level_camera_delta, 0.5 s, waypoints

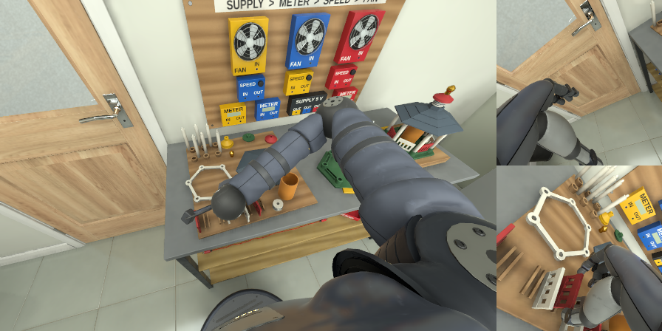R -48 540 304, 20 98 7, -30 -1 95, 38, tips 15 8 125, 15 79 126, 6 44 72, -10 40 64, -21 40 58. L -462 286 121, 0 100 0, 41 0 -91, 96, tips 15 12 123, 21 -106 124, 4 -106 125, -13 -107 122, -28 -104 102. Base. Camera 598, 0 76 65, 100 0 0

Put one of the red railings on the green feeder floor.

R517434516500500500485t500504500i500497500m500500497r500500497l500500499 L500500500 B499500500
